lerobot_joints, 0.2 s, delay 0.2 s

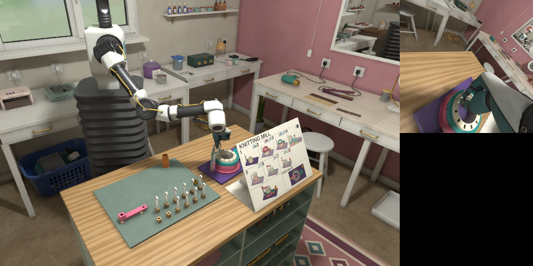R joints 32 33 65 65 -90 -71, 502 -383 929, 0 3 -100, 47 88 3, 0, tips 15 38 125, 16 55 126, 7 45 63, -10 43 56, -22 42 51. Torso joints 446. Base. Camera 224 -1509 1672, 14 85 -51, 99 -15 2
{"j1.pos": 32.3, "j2.pos": 33.0, "j3.pos": 65.4, "j4.pos": 65.3, "j5.pos": -90.3, "j6.pos": -71.0, "grip.pos": 0, "thumb_x.pos": 15.3, "thumb_y.pos": 37.7, "thumb_z.pos": 124.6, "index_x.pos": 16.2, "index_y.pos": 55.0, "index_z.pos": 125.9, "middle_x.pos": 6.6, "middle_y.pos": 45.1, "middle_z.pos": 62.6, "ring_x.pos": -10.0, "ring_y.pos": 42.6, "ring_z.pos": 55.9, "little_x.pos": -21.9, "little_y.pos": 42.1, "little_z.pos": 51.1, "t1.pos": 446.3, "forward.pos": 0.0, "left.pos": 0.0, "turn_left.pos": 0.0}

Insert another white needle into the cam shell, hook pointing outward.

{"j1.pos": 32.3, "j2.pos": 33.0, "j3.pos": 65.4, "j4.pos": 65.3, "j5.pos": -90.2, "j6.pos": -71.0, "grip.pos": 6, "thumb_x.pos": 15.3, "thumb_y.pos": 32.2, "thumb_z.pos": 124.6, "index_x.pos": 15.2, "index_y.pos": 62.1, "index_z.pos": 125.8, "middle_x.pos": 6.6, "middle_y.pos": 43.6, "middle_z.pos": 67.3, "ring_x.pos": -10.0, "ring_y.pos": 39.9, "ring_z.pos": 60.6, "little_x.pos": -21.4, "little_y.pos": 40.5, "little_z.pos": 55.3, "t1.pos": 446.3, "forward.pos": 0.0, "left.pos": 0.0, "turn_left.pos": 0.0}
